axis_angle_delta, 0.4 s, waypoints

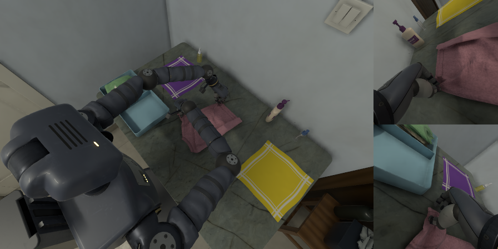R 473 213 16, 1 0 -100, 28 96 0, 16, tips 15 25 125, 15 68 126, 6 44 74, -10 40 66, -21 39 59. L 698 114 19, -1 1 -100, -42 91 1, 0, tips 15 -41 125, 16 -53 126, 6 -45 63, -10 -43 56, -22 -42 51. Base. Camera 189 -203 876, 27 34 -90, 76 -65 -2

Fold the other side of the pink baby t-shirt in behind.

right position: -0.1 -0.2 -0.2; rotation: 0.75 -0.25 -0.61 0.6; gripper: 0.5; thumb: 0.0 0.6 0.0; index: 0.0 -0.8 0.0; middle: 0.0 0.0 0.0; ring: 0.0 0.0 0.0; little: 0.0 0.0 -0.1
left position: 0.0 0.1 -0.1; rotation: -0.44 -0.90 -0.05 0.8; thumb: 0.7 -4.4 -2.7; index: 1.0 4.4 -2.9; middle: 0.0 0.0 0.0; ring: 0.0 0.1 0.0; little: 0.0 0.0 0.0
base: 0.0 0.0 0.0
